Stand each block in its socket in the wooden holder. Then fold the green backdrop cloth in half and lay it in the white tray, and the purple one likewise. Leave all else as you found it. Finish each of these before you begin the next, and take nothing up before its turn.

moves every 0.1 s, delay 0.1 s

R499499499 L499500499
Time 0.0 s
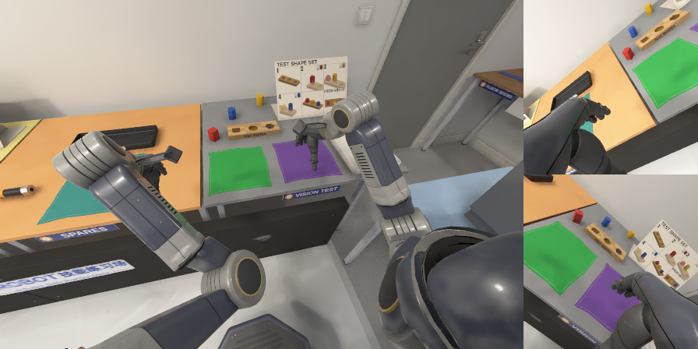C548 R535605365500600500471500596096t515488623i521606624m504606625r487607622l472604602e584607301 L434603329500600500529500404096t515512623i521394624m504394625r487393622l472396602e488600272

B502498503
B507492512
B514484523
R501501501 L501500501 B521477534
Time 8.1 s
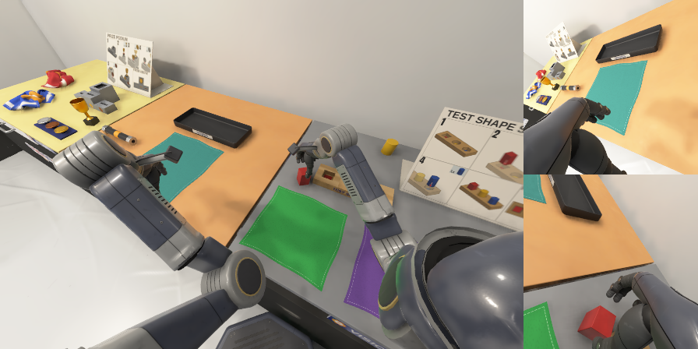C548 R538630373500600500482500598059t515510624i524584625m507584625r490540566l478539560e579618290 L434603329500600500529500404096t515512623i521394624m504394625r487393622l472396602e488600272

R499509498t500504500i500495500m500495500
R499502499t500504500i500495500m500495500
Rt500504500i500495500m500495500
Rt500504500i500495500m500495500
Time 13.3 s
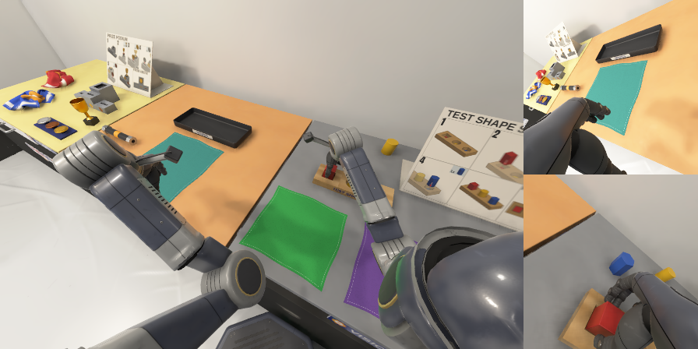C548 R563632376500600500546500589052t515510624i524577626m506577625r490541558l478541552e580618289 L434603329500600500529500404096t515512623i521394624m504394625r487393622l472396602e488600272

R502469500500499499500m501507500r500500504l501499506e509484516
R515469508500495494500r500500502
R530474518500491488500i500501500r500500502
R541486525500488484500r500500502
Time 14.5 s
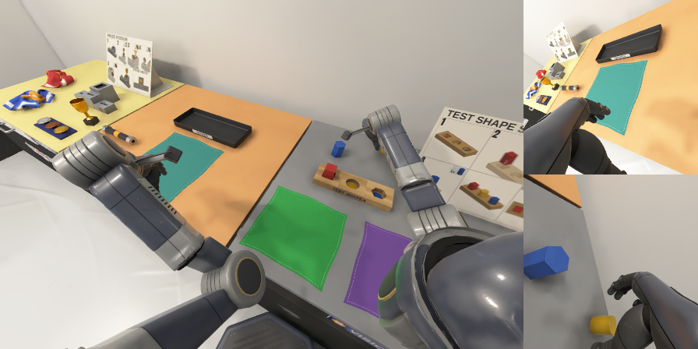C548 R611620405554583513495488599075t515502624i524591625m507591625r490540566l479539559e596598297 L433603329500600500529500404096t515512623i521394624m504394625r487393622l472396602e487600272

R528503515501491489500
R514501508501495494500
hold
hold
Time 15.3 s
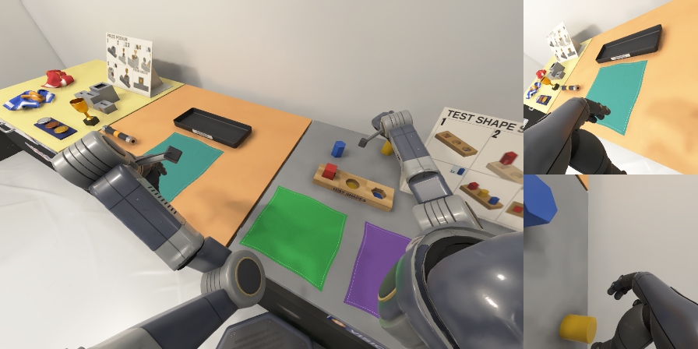C548 R625621413565573522479490597073t515502624i524590625m507591625r490540566l479539559e597593299 L433603329500600500529500404096t515512623i521394624m504394625r487393622l472396602e487600272

R530533504t500505500i500495500m500495500
R521522503t500505500i500495500m500495500
R511510501t500505500i500495500m500495500
Rt500505500i500495500m500495500
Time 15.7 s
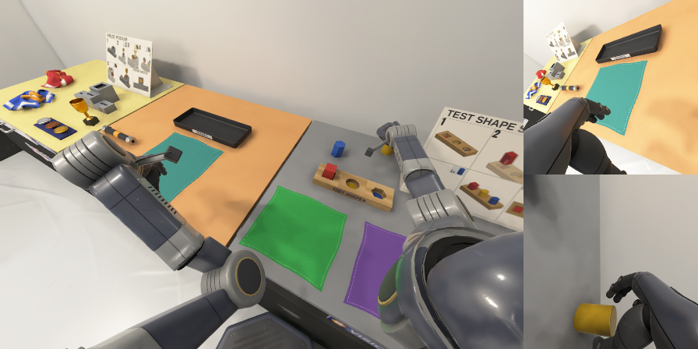C548 R636635415565573521479490597059t515510624i524583625m506584625r490540566l479539559e594592303 L433603329500600500529500404096t515512623i521394624m504394625r487393622l472396602e487600272

Rt500504500i500495500m500495500
Rt500504500i500495500m500495500
R499499498t500504500i500495500m500495500
Rt500504500i500495500m500495500
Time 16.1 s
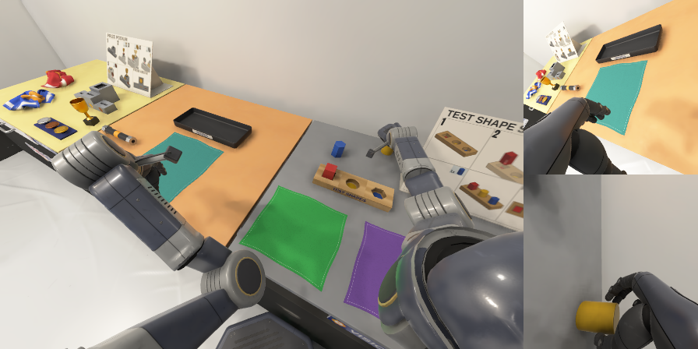C548 R637635416565573522479490597048t515514624i524577625m506578625r490540566l479539559e594592304 L433603329500600500529500404096t515512623i521394624m504394625r487393622l472396602e487600272

Rt500499500i500495500m500495500
Ri500495500m500495500
Rt501507499i500498499m500498499
Rt502522497i499494499m500494498r500500497l500501498
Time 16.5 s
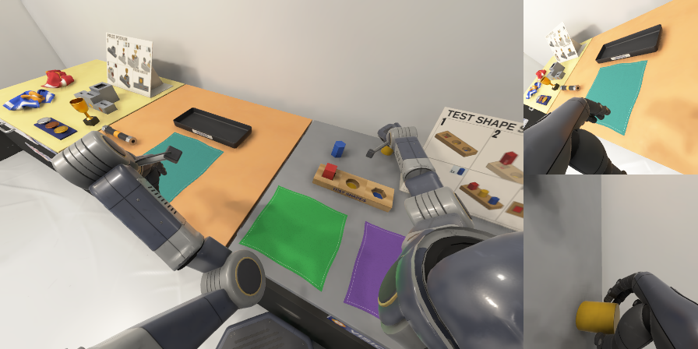C548 R637635415565573522479490597043t514514624i524571625m506572626r490540566l479539559e594592304 L433603329500600500529500404096t515512623i521394624m504394625r487393622l472396602e487600272

Rt503534492i499489497m499489496l500500497
Rt503533491i498485497m499486495r500500497l501500497
Rt503533490i498482495m499483494r500500497l501501498
R499498498m500482494r500500497l501501498
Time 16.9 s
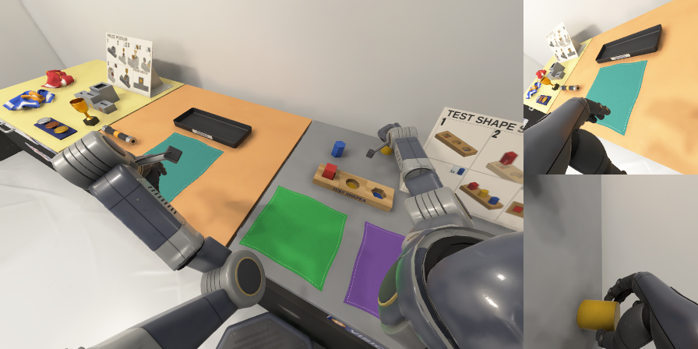C548 R637635415565573522479490597039t515519624i524573625m506573625r490540563l479539556e594592304 L433603329500600500529500404096t515512623i521394624m504394625r487393622l472396602e487600272

Rr500500497l500500498
Rm500483494r500500497l500500498
hold
Rr500501497l500501498
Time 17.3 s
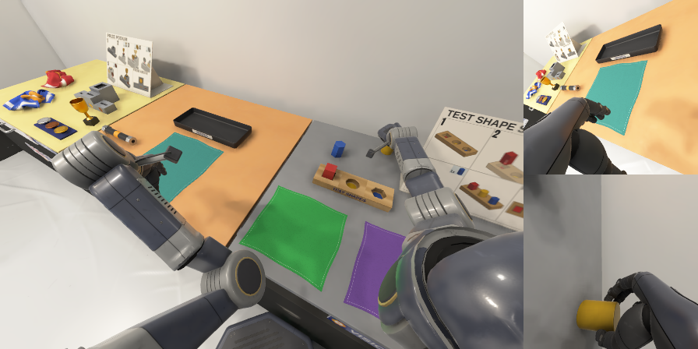C548 R637635415565573522479490597038t515519624i524572625m506572625r490540559l479540554e594592303 L433603329500600500529500404096t515512623i521394624m504394625r487393622l472396602e487600272

hold
hold
R499494498i498483496r499501499l500501499
R499485498
R494473495500501500500
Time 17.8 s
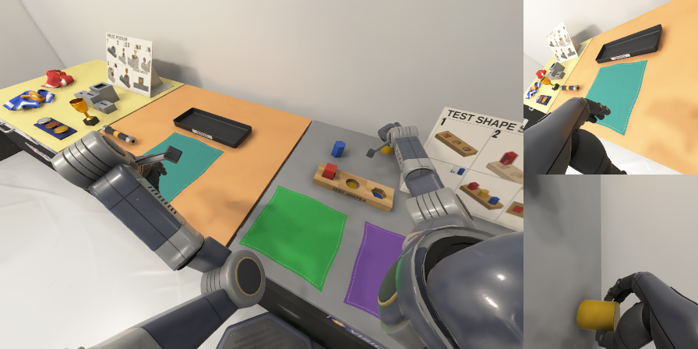C548 R637634415565573522479490597038t515519624i524572625m506572625r490541557l478541552e594592303 L433603329500600500529500404096t515512623i521394624m504394625r487393622l472396602e487600272

R485461487500504500500r500501499e512498488
R474465476499507500500e512506483
R463481466499510499500e505517481
R457494462499512500500
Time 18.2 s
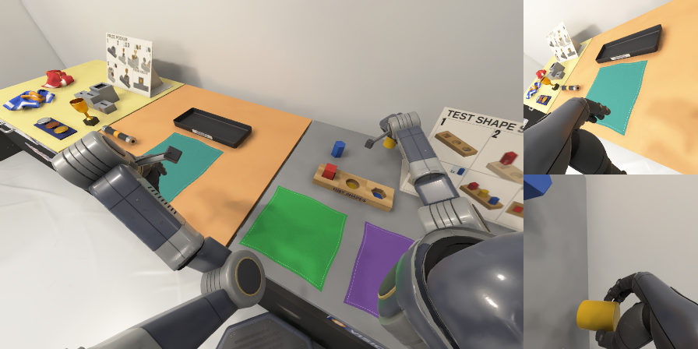C548 R629621408566573516486491599038t515519624i524572625m506572625r490542556l478542551e599593298 L433603329500600500529500404096t515512623i521394624m504394625r487393622l472396602e487600272

R456498461499513500500
R456499460499513500500
R456499460499513500500
R455499460499513500500e489514498
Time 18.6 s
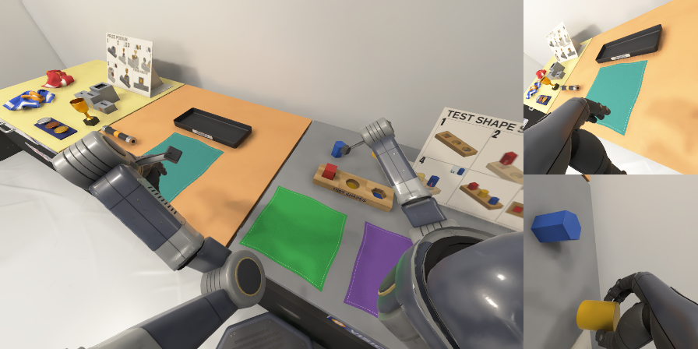C548 R611620390568573504505491599038t515519624i524572625m507572625r490542556l478541551e596604291 L433603329500600500529500404096t515512623i521394624m504394625r487393622l472396602e487601272

R455500460499512500500
R455501460498512500500
R455502460498513500500
R463505467498511500500
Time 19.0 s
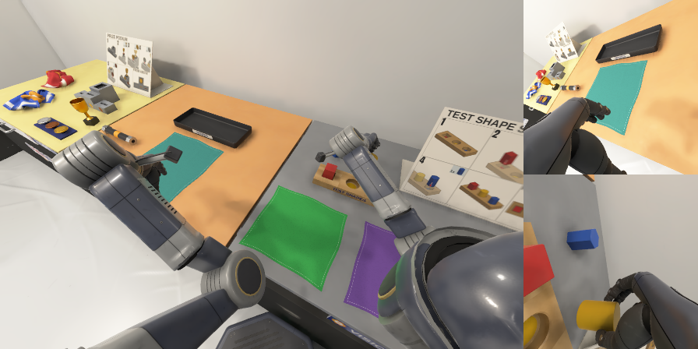C548 R591620373567573491523492597038t515519624i524572625m507572625r490542556l478541551e591610290 L433603329500600500529500404096t515512623i521394624m504394625r487393622l472396602e487600272

R476512479499507500500e489507502
R488513489
R495507495499501500500
hold
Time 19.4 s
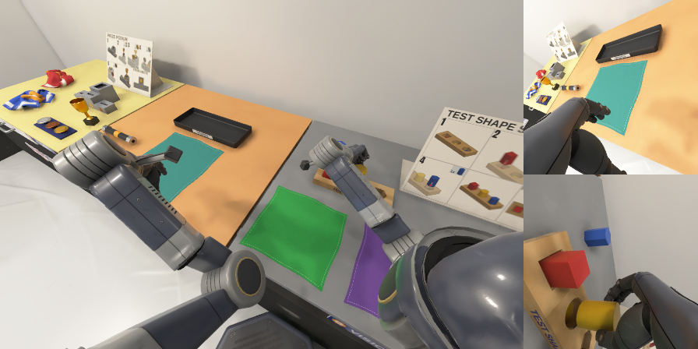C548 R583625365566573484531492595038t515519624i524572625m507572625r490542556l478541551e586614290 L434603329500600500529500404096t515512623i521394624m504394625r487393622l472396602e488600272

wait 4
R500499499
hold
R500499499
hold
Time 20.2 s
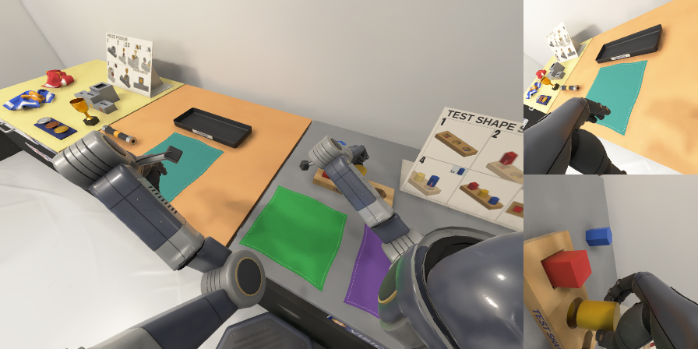C548 R583625365566573484531493595038t515519624i524572625m507572625r490542556l478541551e586614290 L434603329500600500529500404096t515512623i521394624m504394625r487393622l472396602e488600272

hold
R500505499501500501500
R500510498502501502500
R500510498502501501500
R499507499
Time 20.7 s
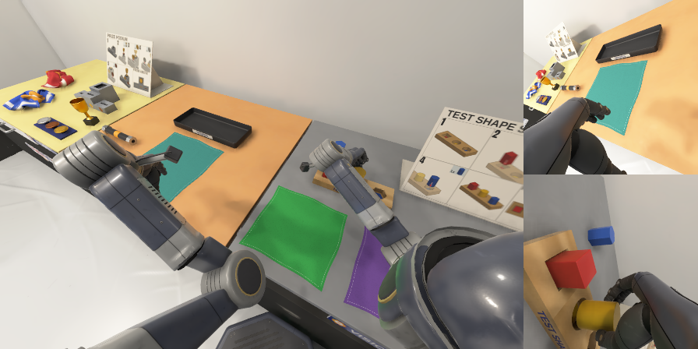C548 R583628364565574484532492594038t515519624i524572625m507572625r490542556l478541551e585615288 L434603329500600500529500404096t515512623i521394624m504394625r487393622l472396602e488600272

R499507499
R499508499
R499509498
R499509498
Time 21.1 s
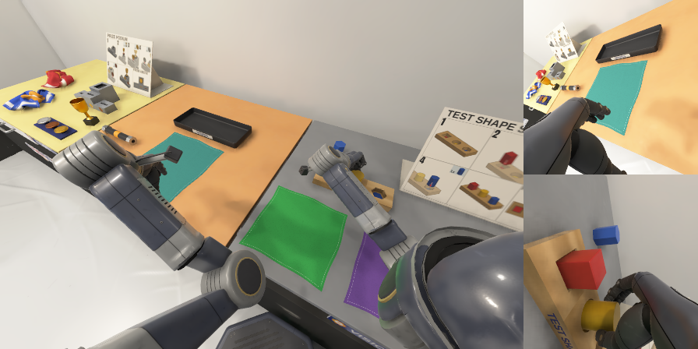C548 R583632365565574485532491594038t515519624i524572625m507572625r490542556l478541551e584617287 L434603329500600500529500404096t515512623i521394624m504394625r487393622l472396602e488600272

R500506499
hold
hold
hold
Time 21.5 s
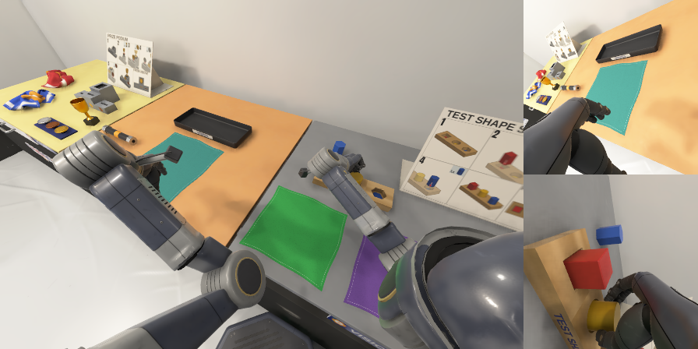C548 R583634365565574485532491594038t514519624i524572625m506572625r490542556l478541551e584618286 L434603329500600500529500404096t515512623i521394624m504394625r487393622l472396602e488600273

R500500499t502526493i499487497m499488496
Rt501509499i500496499m500496499
Rt500499500i500501500m500501500
Rt500498500i500502500m500502500
Rt500497500i500504500m500503500
R500498498t500497500i500504500m500504500
R499492499t501490500i500512500m500511500r500500503l500499502
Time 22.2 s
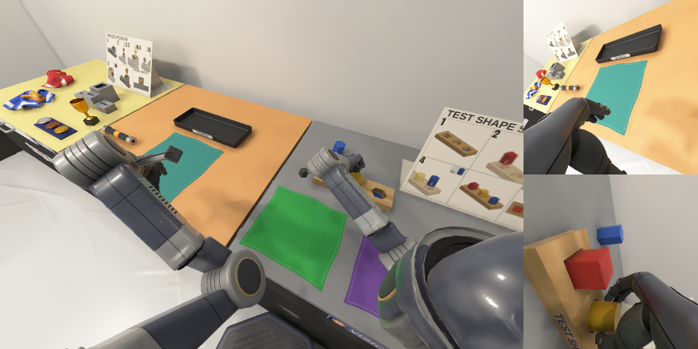C548 R583634365565574485532491594045t514515625i524575625m506575625r490542556l478541551e584618285 L434603329500600500529500404096t515512623i521394624m504394625r487393622l472396602e488600272

R499485499t501488500i500514500m500514500r500499504l501498506
R499476499i500511500r500498507e506490511
R499468501500499501500t500496500l500499502e507486515
R500467514500496507500r500499505l500500502e506483519
